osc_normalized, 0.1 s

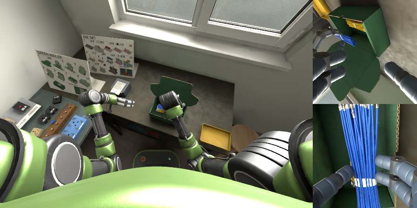R 426 -83 865, -2 0 -100, -94 35 2, 25, tips 0 -22 145, 12 21 146, -12 20 146. L 445 163 916, 8 -85 -53, 64 45 -63, 50, tips 0 34 146, 12 -33 146, -12 -32 146. Base. Head 0 62. Camera 96 0 1557, 47 0 -88, 0 -100 0

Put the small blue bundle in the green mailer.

[0.008, -0.002, -0.041, 0.000, 0.000, 0.000, 0.83, 0.000, 0.000, 0.000, 0.000, 0.000, 0.000, 0.000, 0.000, 0.000, 0.000, 0.000, 0.000, 0.000, 0.000, 0.000, 0.22, 0.000, 0.000, 0.000, 0.000, 0.000, 0.000, 0.000, 0.000, 0.000, 0.000, 0.000, 0.000, 0.000, 0.000]
